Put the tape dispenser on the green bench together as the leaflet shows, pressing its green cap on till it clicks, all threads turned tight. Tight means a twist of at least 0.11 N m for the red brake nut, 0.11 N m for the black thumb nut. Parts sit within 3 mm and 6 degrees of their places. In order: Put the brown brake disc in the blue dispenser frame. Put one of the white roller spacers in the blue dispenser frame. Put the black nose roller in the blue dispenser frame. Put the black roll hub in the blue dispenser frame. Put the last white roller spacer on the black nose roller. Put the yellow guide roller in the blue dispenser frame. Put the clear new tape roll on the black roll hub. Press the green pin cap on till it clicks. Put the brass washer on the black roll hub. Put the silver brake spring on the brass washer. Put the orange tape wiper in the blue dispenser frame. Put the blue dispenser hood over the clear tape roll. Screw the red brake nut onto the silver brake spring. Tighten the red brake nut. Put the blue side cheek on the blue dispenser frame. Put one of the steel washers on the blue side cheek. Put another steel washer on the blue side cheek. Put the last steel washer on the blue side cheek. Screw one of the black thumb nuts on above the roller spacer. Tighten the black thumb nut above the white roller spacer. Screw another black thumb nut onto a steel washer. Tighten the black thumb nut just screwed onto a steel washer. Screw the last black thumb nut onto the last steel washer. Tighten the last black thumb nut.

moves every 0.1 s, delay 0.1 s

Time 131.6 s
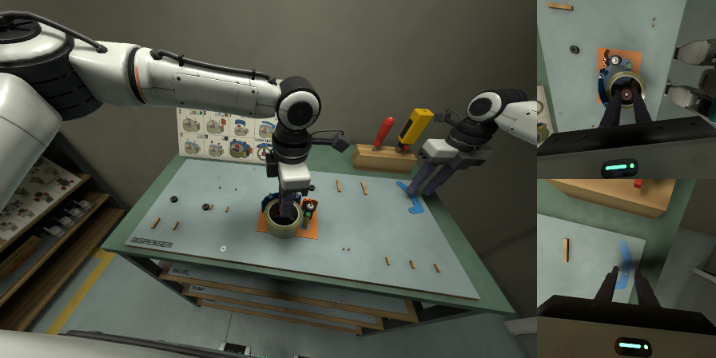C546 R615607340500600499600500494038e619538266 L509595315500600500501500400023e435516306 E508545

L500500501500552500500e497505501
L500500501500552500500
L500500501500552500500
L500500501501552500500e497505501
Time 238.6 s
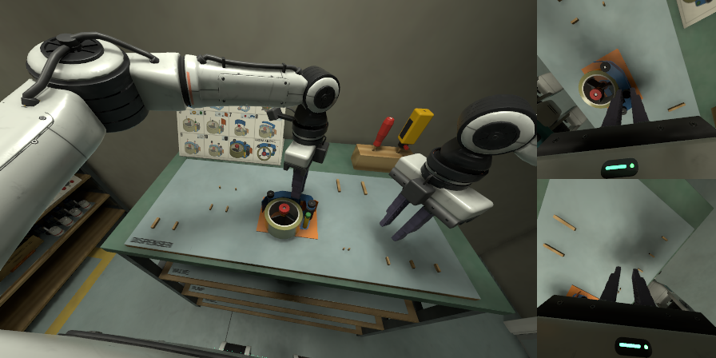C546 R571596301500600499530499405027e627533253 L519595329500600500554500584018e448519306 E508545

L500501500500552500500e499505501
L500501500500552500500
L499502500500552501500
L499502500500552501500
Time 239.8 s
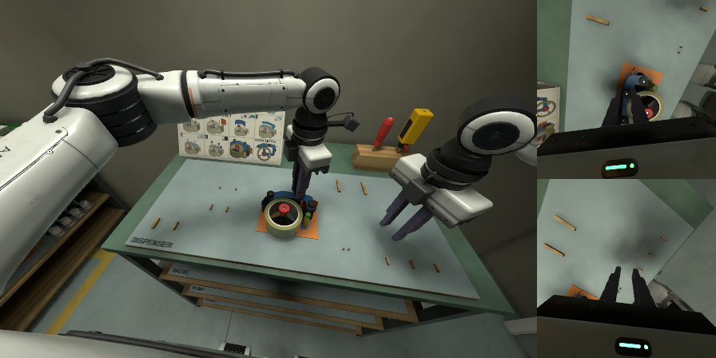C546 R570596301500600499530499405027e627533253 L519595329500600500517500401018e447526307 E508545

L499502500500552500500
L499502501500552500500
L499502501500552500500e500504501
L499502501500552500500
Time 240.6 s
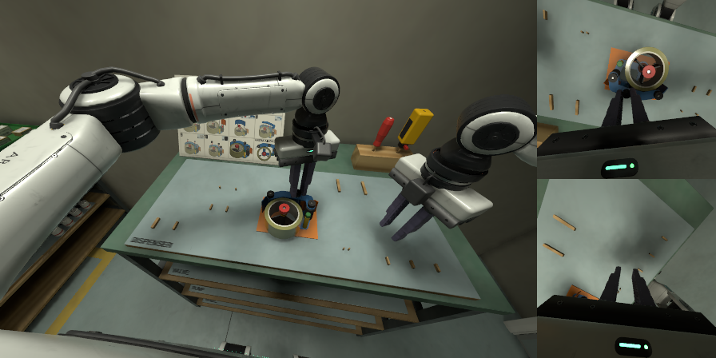C546 R570596301500600499530499405027e627533253 L519595329500600500400500496018e447529308 E508545

L499502501500552500500
L499502501500552500500e499500500
L499502501500552500500
L500502501500549500510
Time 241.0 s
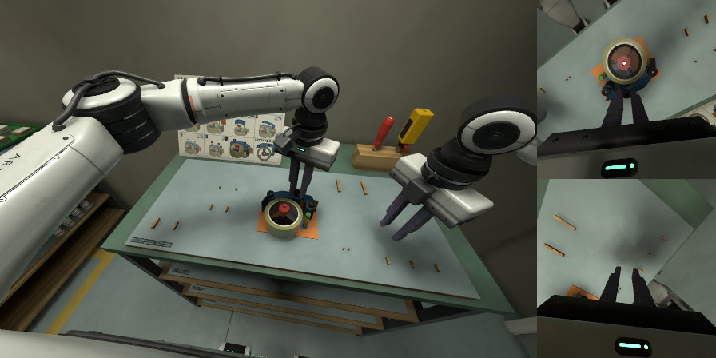C546 R570596301500600499530499405027e627533253 L519595329500600500421500561018e447530308 E508545

L500502501500533500507
L500502501500511500500
L500502500500482500500
L500500500500458500500e500497500
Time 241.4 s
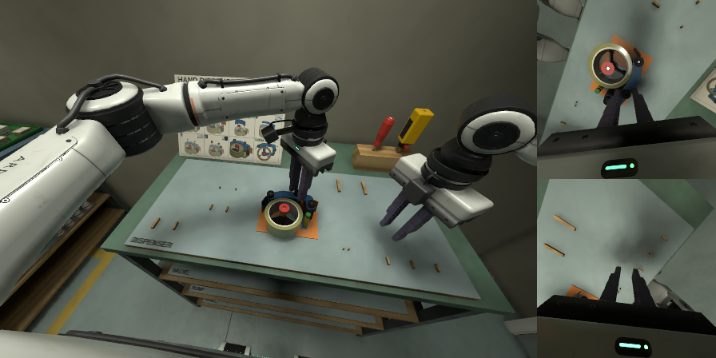C546 R570596301500600499530499405027e627533253 L519596329500600500440500580025e447531308 E508545

L500500500500448500500
L500500500500446500500e500497500
L500500500500446500500
L500499501501447500500e498494499
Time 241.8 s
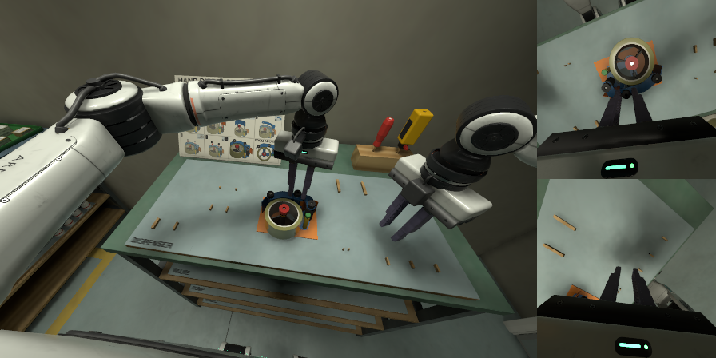C546 R570597301500600499530499405027e627533253 L519597329500600500401500512025e447530308 E508545

L500500500500447500500
L500500500500446500500
L500500500500446500500
L500500499500447500500e500495499
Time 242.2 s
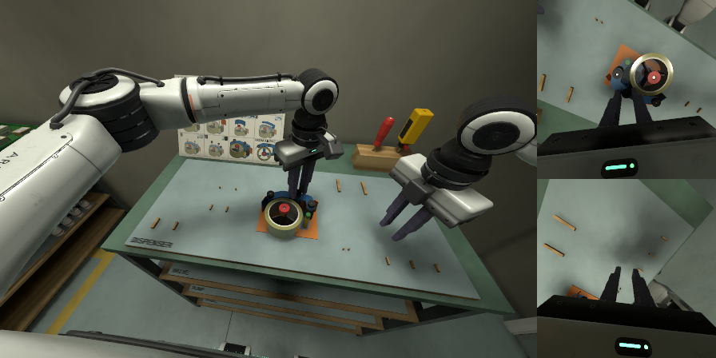C546 R570596301500600499530499405027e627533253 L519596329500600501424501435025e447529308 E508545

L500500500500447500500
L500500500500446500500
L500500500499446500500e502497500
L500501500499447500500
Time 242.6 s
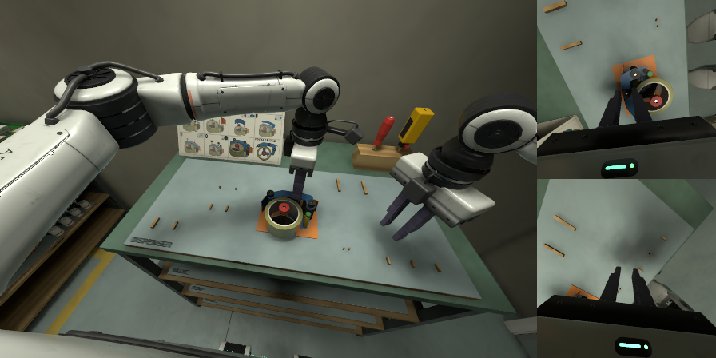C546 R571596301500600499530499405027e627533253 L519596329500600500495500400025e447527307 E508545

L500500500500447500500
L500501500500446500500e500495499
L500500500500446500500
L499500500500446500500
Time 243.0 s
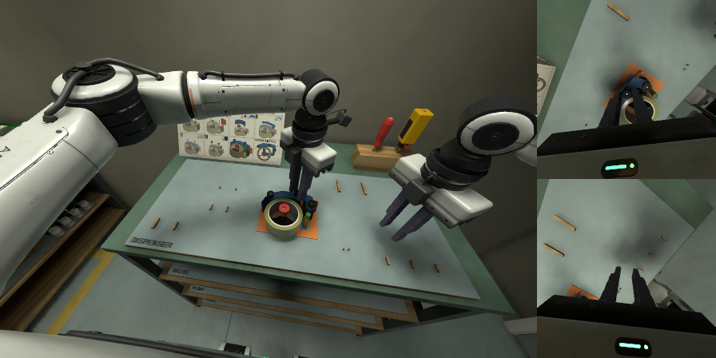C546 R570596301500600499530499405027e627533253 L519596329500600500570500429025e447525307 E508545

L500499500500446500500e501494499
L500500500500447500500
L500500500500447500500
L500500500500446500500e500495499
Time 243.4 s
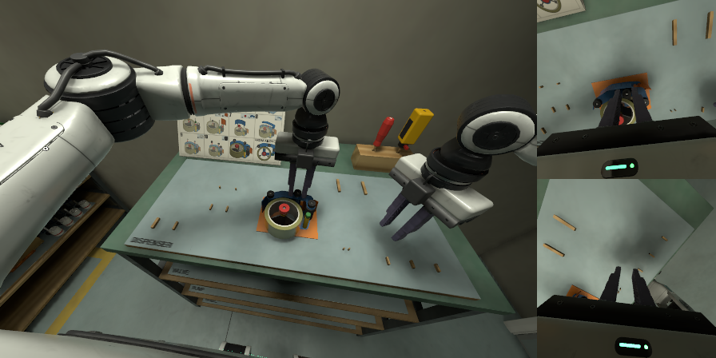C546 R570596301500600499530499405027e627533253 L519596329500600500600500492025e447524307 E508545

L500500500500446500500
L500500500500447500500
L500500500500447500500e500493498
L500500500500450499484
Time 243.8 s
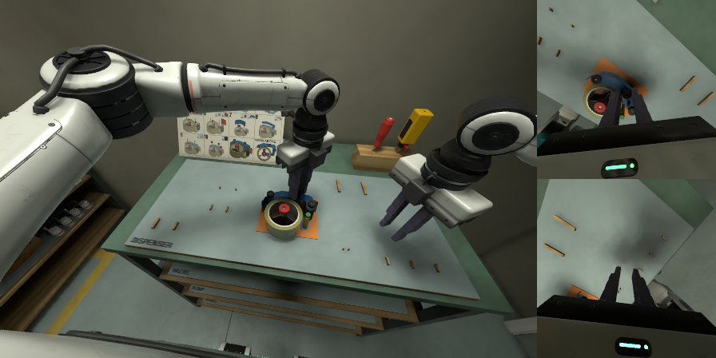C546 R570596301500600499530499405027e627533253 L519596329499600500566501575025e448521306 E508545

L500500500500466499500
L500500500500484500500
hold
hold
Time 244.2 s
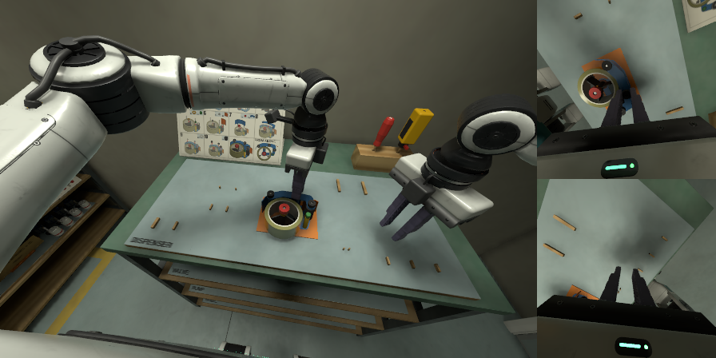C546 R570596301500600499530499405027e627533253 L519596329500600500538500592018e448520306 E508545

L500500500500500500500
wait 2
L500500500500522500500
L500500500500545500500e500504501
L500500500500552500500
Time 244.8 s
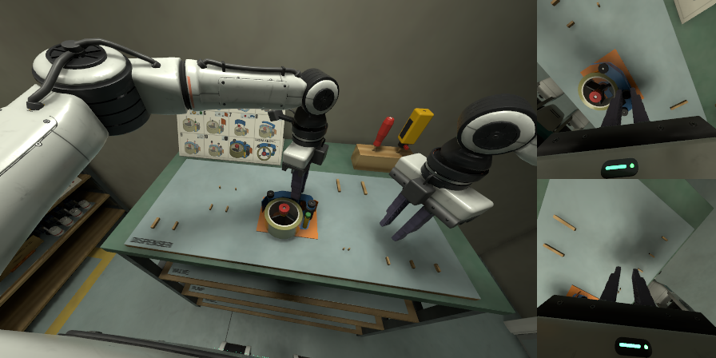C546 R570596301500600499530499405027e627533253 L519596329500600500567500574018e448521306 E508545

L500500500500552500500
L499500500500553500500e500503501
L499500499500553501500
L499501499500553501500
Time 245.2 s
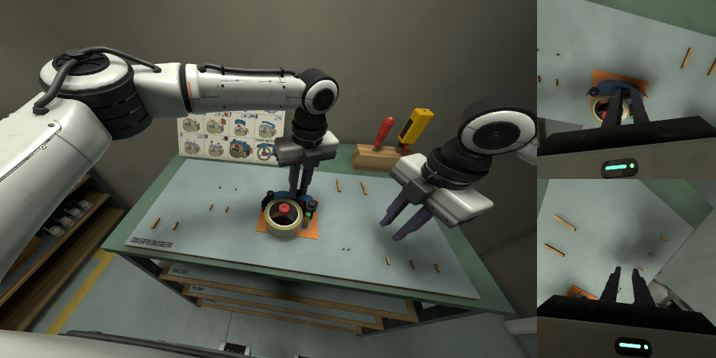C546 R570596301500600499530499405027e627533253 L519596329500600500600500503018e447523307 E508545

L500501499500553500500
L499501499500552500500e500503501
R500500500 L499501499500552501500
L499501500500553501500
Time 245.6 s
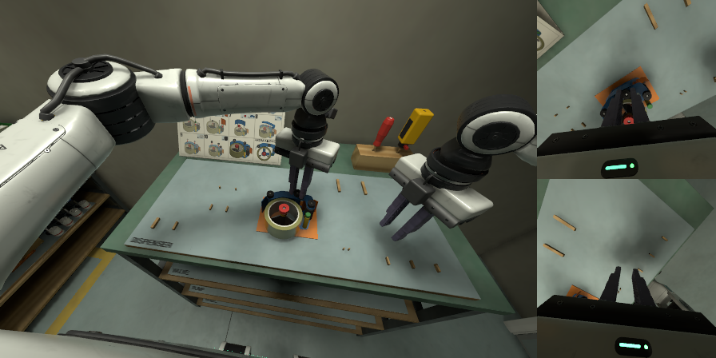C546 R570596301500600499530499405027e627533253 L519596329500600500578500438018e447525307 E508545

L499501499500553501500e499502500
L499501500500553500500
L499501500500553501500
L499501500500553501500
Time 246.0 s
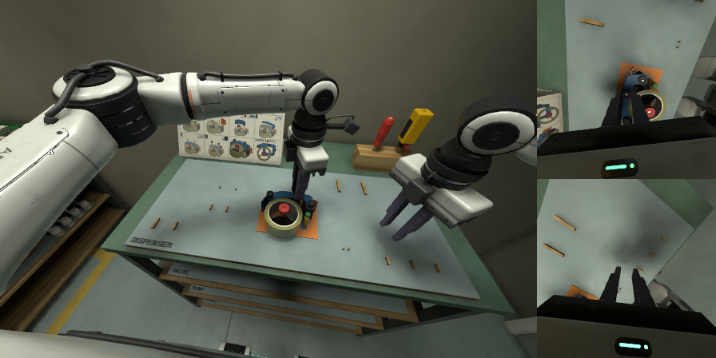C546 R571596301500600499530499405027e627533253 L519596329500600500499500400018e447527308 E508545

L499501500500553500500e498501500
L499501500500552500500
L499501500501552500500
L499501500500553500500
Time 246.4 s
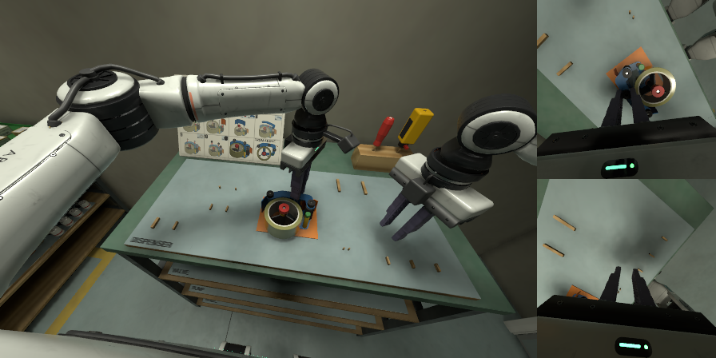C546 R571596301500600499530499405027e627533253 L519596329500600500434500425018e447528308 E508545

L499501501500553500500e499501500
L500501501500552500500
L500501501501552500500
L500501501501553500500
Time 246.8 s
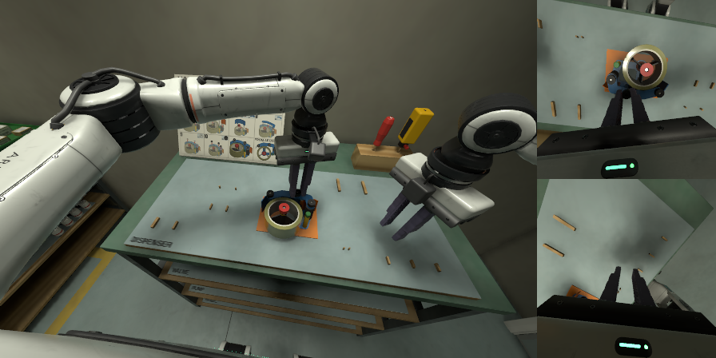C546 R571596301500600499530499405027e627533253 L519596329500600500400500505018e447529308 E508545

L500501501500553500500e499500500
L500501501500553500500
L500501501500550500510
L500501500500533500506
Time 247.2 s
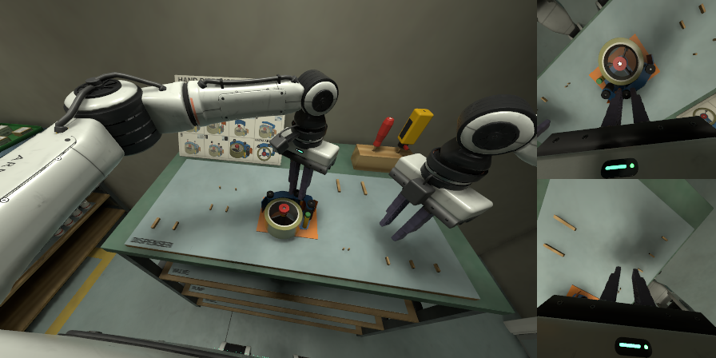C546 R571596301500600499530499405027e627533253 L519596329500600500428500569018e447530308 E508545

L501501500500511500500
L501501500500482500500
L500500500500458500500e500497500
L500499500500448499500
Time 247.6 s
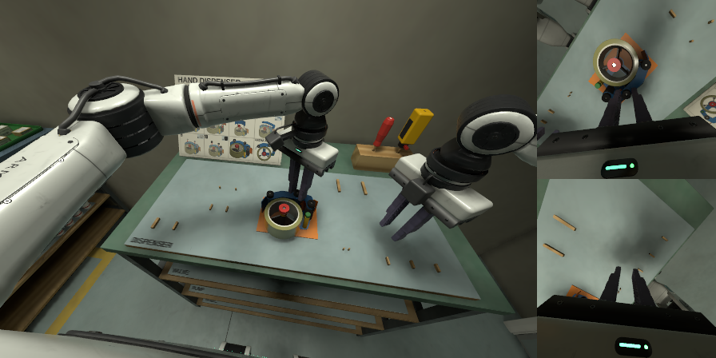C546 R571597301500600499530499405027e627533253 L519597329500600500420500560024e447531308 E508545

L500500500500446499500e499496500
L500500500500446500500
L501499500500446500500
L500499500500446500500e502497500
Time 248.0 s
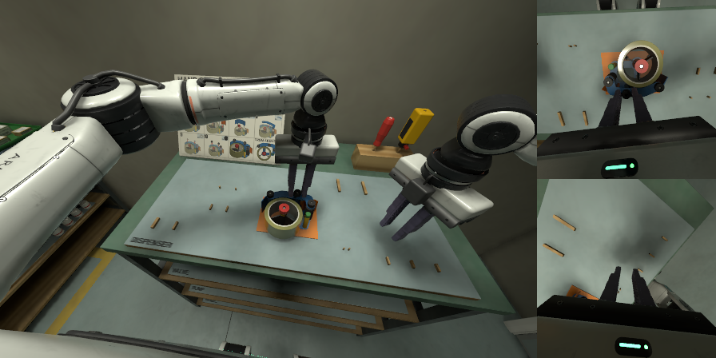C546 R571596301500600499530499405027e627533253 L519596329501600500402501482024e446530308 E508545

L500500500500446500500
L500500500500446500500e500494499
L500500500500446500500
L500499500500446500500
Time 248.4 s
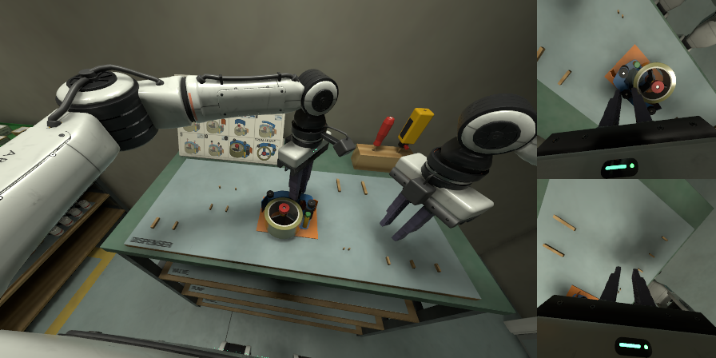C546 R571596301500600499530499405027e627533253 L519596329500600501447501415024e446527308 E508545

L500500500500446500500
L500501500500447500500e502497500
L500500500499447500500
L500499500500446500500e501495499
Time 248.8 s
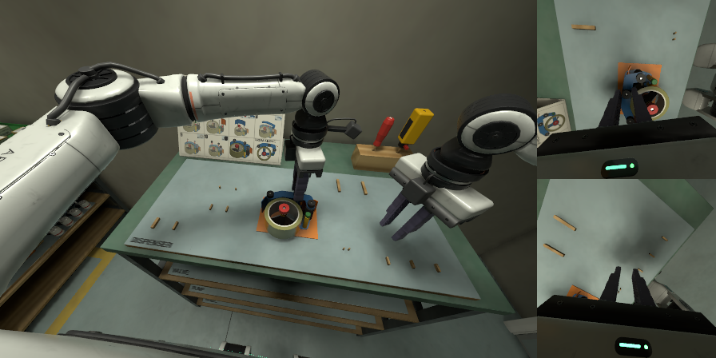C546 R571596301500600499530499405027e627533253 L519597329500600501516501401024e447527308 E508545

L500500500500446500500
L500500500500446500500e500495499
L499500500500446500500
L500500500500446500500
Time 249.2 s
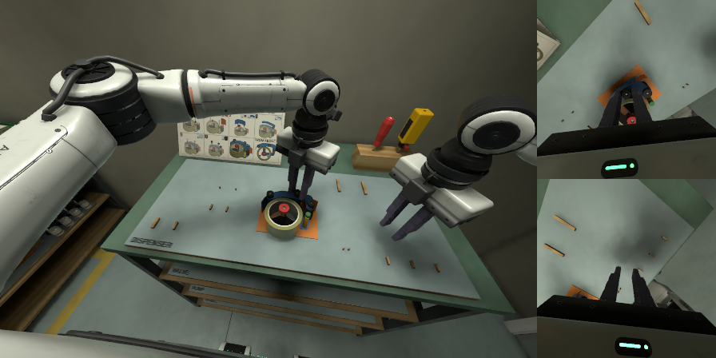C546 R571596301500600499530499405027e627533253 L519596329499600500589501454024e447525307 E508545

L500500500500446500500e500496499
L500500500500446500500
L500500500500446499500e500493499
L500500500500446499500
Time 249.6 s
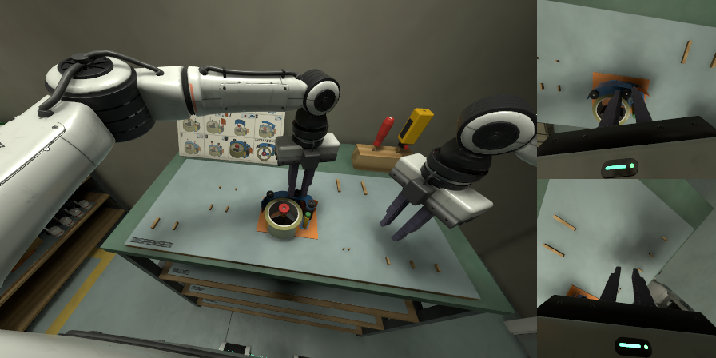C546 R571596301500600499530499405027e627533253 L519596329500600500594500534024e448523307 E508545

L500499500500446500500
L500500500500446500500e501495499
L500500500500450500484
L500500500500467500500
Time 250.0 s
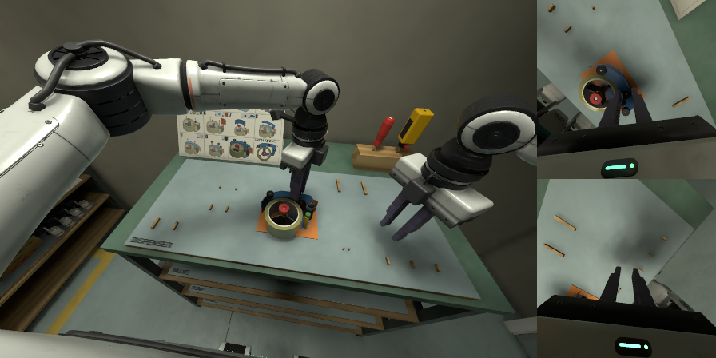C546 R571596301500600499530499405027e627533253 L519596329500600500548500588024e448521306 E508545

L500500500500484500500
hold
hold
hold
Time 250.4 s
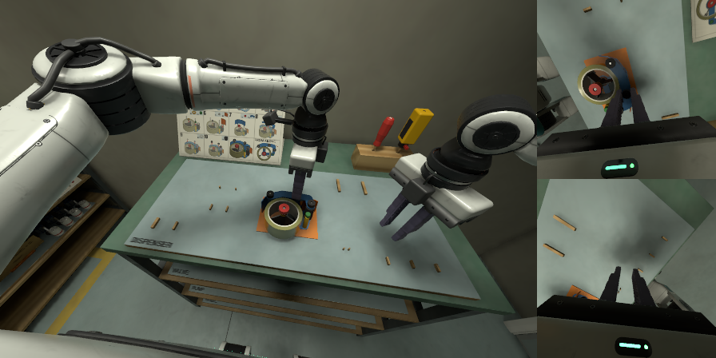C546 R571596301500600499530499405027e627533253 L519596329500600500527500596019e448520306 E508545

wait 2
L500500500500521500500e500500500
L500500500500543500500
L500500500500550500500
L500500500500550500500e499504501
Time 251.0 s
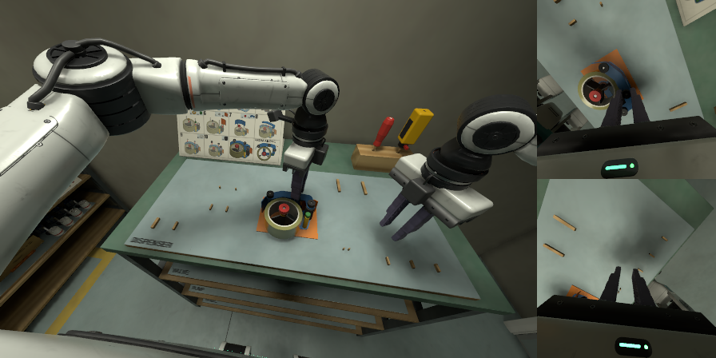C546 R571596301500600499530499405027e627533253 L519596329500600500564500577019e448522307 E508545

L500500500500551500500
L500500500499551500500
L500500500499550500500e499503500
L500500500500550500500
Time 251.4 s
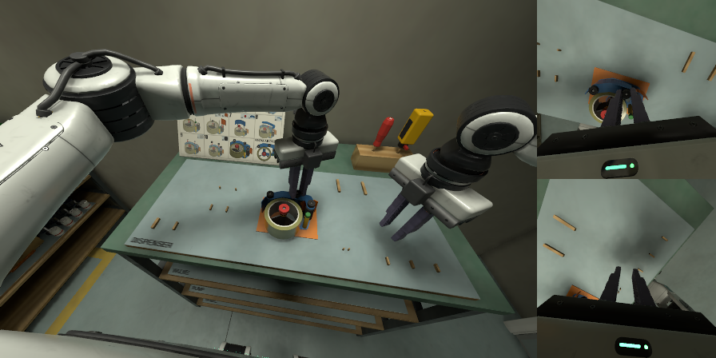C546 R571596301500600499530499405027e627533253 L519596329500600500598500520019e447524307 E508545

L500500500500551500500
L500500500500551500500
L500500500500550500500e498501500
L500500500500550500500
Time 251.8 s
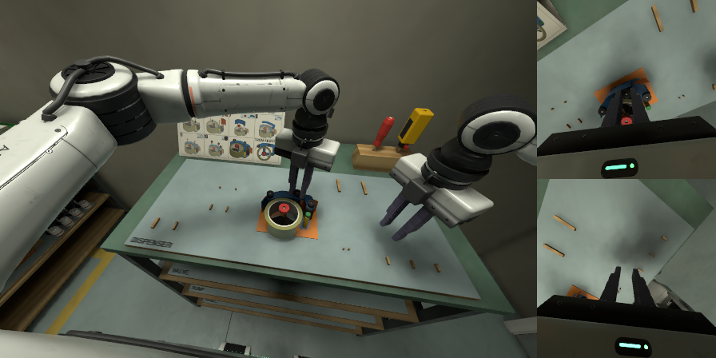C546 R571596301500600499530499405027e627533253 L519596329500600500578500438019e447525307 E508545

L500500500500551500500
L500500500500551500500
L500500500500550500500e499501500
L500500500500550500500
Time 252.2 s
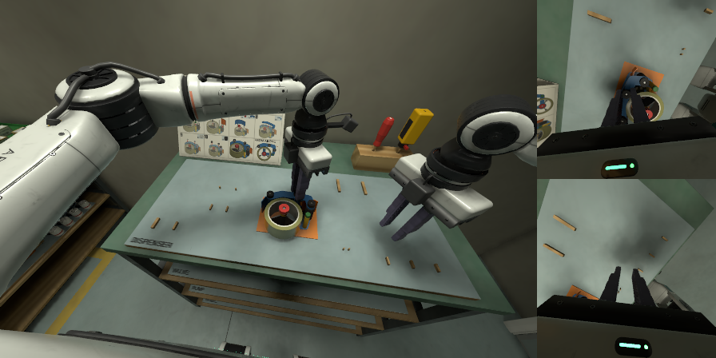C546 R571596301500600499530499405027e627533253 L519596329500600500512500401019e447527308 E508545

L500500500500551500500
L500500500500551500500
L500500500500550500500e499501500
L500500500500550500500
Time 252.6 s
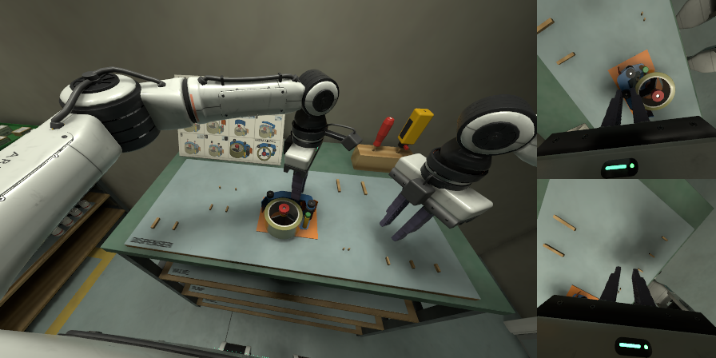C546 R571596301500600499530499405027e627533253 L519596329500600500447500415019e447529308 E508545

L500500500500551500500
L500500500500551500500e499501500
L500500500500550500500
L500500500500550500500
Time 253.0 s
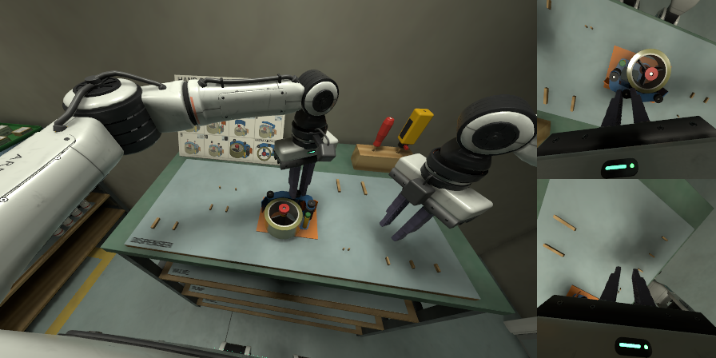C546 R571596301500600499530499405027e627533253 L519597329500600500401500486019e447530308 E508545

L500500500500551500500e499502500
L500500500500551500500
L500500500500550500500
L500500500500547500510e500501500
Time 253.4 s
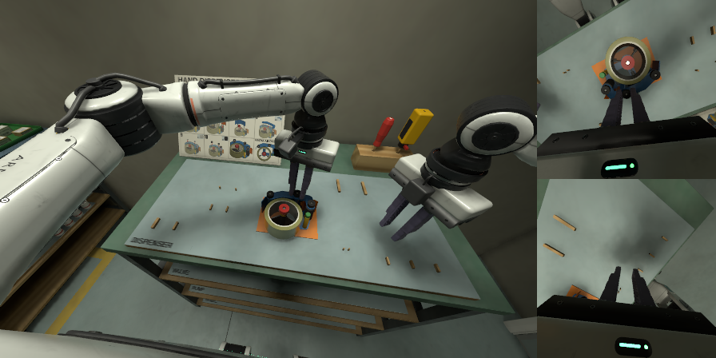C546 R571596301500600499530499405027e627533253 L519597329500600500419500559019e447531308 E508545

L500500500500532500506
hold
L500500500500482500500
L500501500500458500500e500499500
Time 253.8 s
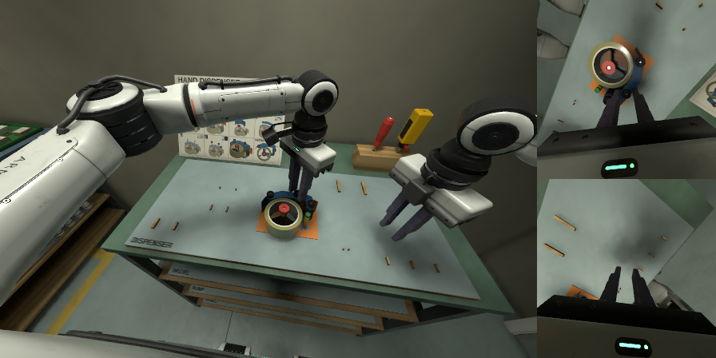C546 R571596301500600499530499405027e627533253 L519597329500600500443500582025e447531308 E508545

L500501500500448500500
L500500500500446500500e498496499
L500499500500446500500
L500499500500446500500
